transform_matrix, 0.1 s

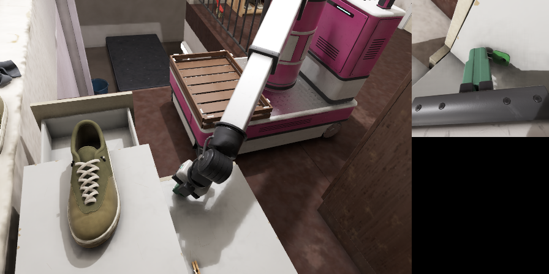R 622 571 21, 37 -36 -85, -61 60 -52, 0. Camera 789 1034 729, -32 -64 -70, -93 35 11
matrix: -0.704 -0.605 0.372 0.622 -0.710 0.602 -0.364 0.571 -0.003 -0.520 -0.854 0.021; gripper: 0.000

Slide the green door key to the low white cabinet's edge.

matrix: -0.704 -0.606 0.371 0.622 -0.710 0.602 -0.365 0.570 -0.003 -0.520 -0.854 0.019
